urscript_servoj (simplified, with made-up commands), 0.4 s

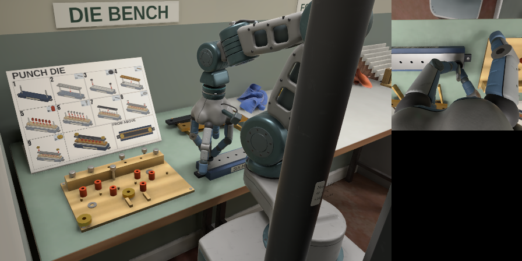R joints 7 -29 -26 146 0 61 -32, 394 50 69, 0 0 -100, 59 81 0, 3, tips 0 -11 157, 97 0 156, 0 11 158, -98 0 155. Torso joints 498. Base. Camera -296 411 514, 81 -37 -44, -40 -92 4
servoj([0.1146, -0.5036, -0.4583, 2.5440, 0.0024, 1.0584, -0.5545])
rq_move(250)
set_thumb([0.000, -0.011, 0.157])
set_index([0.097, 0.000, 0.156])
set_middle([0.000, 0.011, 0.158])
set_ring([-0.098, 0.000, 0.155])
set_torso([0.498])
set_base([0.000, 0.000, 0.0000])

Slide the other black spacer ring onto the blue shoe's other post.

servoj([0.2115, -0.6810, -0.3856, 2.5563, -0.0003, 0.9743, -0.4756])
rq_move(255)
set_thumb([0.000, 0.003, 0.150])
set_middle([0.000, -0.009, 0.145])
set_ring([-0.097, 0.000, 0.156])
set_base([0.000, 0.000, 0.0001])
